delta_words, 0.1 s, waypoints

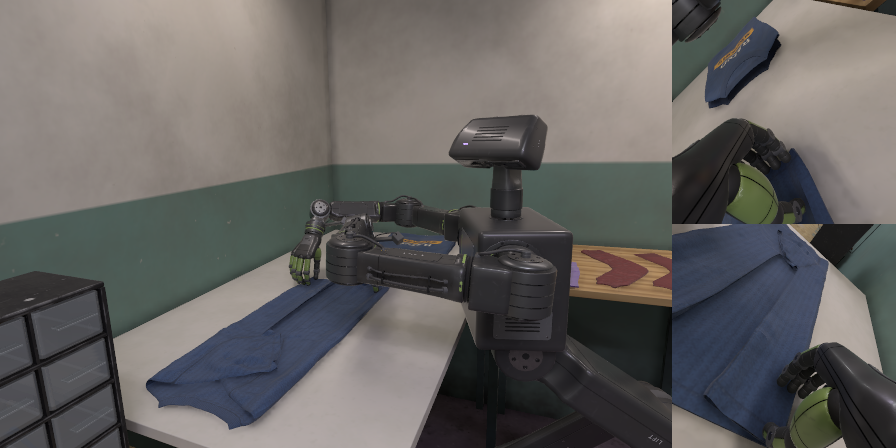R -95 438 1303, 0 100 -1, -44 -1 -90, 42, tips 15 18 124, 21 75 125, 4 76 125, -12 76 122, -27 78 109. L 112 436 1216, 0 100 1, -45 1 -89, 42, tips 15 -19 124, 21 -75 125, 4 -75 125, -12 -76 122, -27 -78 110. Base. Camera 461, -1 20 98, 100 4 0

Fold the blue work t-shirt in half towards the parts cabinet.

R down 5 near 1t500500500i500500500m500500500r500500500l500500500 L down 5 open 1t500500500i500500500m500500500r500499500l500500500 B500500500
